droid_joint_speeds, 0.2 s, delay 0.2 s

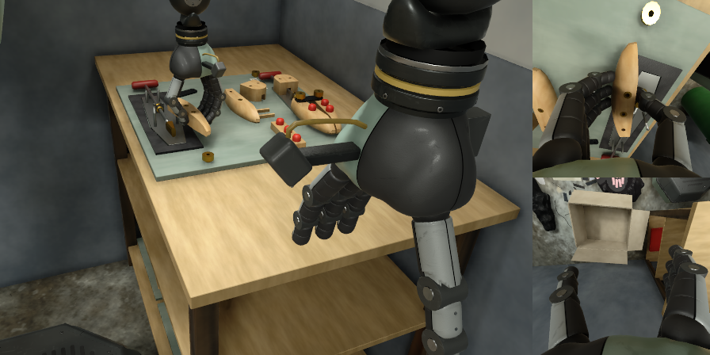R joints 6 120 -21 106 -67 25 15, 375 -571 220, 0 0 -100, 0 100 0, 126, tips 0 -75 145, 23 74 147, 0 74 147, -23 74 147. L joints 111 16 -128 119 -52 1 -161, 431 82 63, 2 -2 -100, -98 -21 -1, 27, tips 0 25 144, 23 -17 146, 0 -20 146, -23 -20 147. Torso joints 747. Base. Camera 181 -767 467, 38 76 -53, 91 -41 6

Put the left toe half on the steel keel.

[0.00, 0.00, 0.00, 0.00, 0.00, 0.00, 0.00, 0.00, 0.000, 0.000, 0.000, 0.000, 0.000, 0.000, 0.000, 0.000, 0.000, 0.000, 0.000, 0.000, -0.12, -0.01, -0.06, -0.06, 0.07, -0.11, -0.08, 0.90, 0.000, 0.000, 0.000, 0.000, 0.000, 0.000, 0.000, 0.000, 0.000, 0.000, 0.000, 0.000, 0.000, 0.000, 0.000, 0.00]
